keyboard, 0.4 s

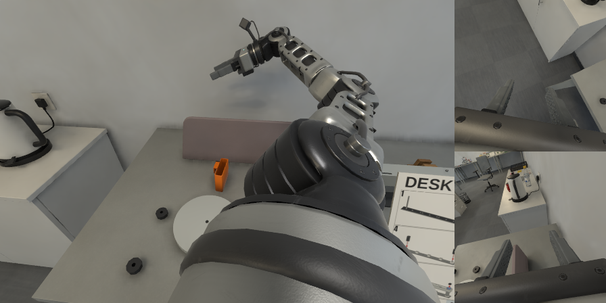R -35 186 655, -90 43 10, 12 0 99, 64. L -463 184 -168, -43 82 38, 66 0 75, 55. Base. Head -68 38. Camera 1250, 0 62 79, 100 0 0

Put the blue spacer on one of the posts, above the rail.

R> d10 f43 w7 k2 e2 l7 z6
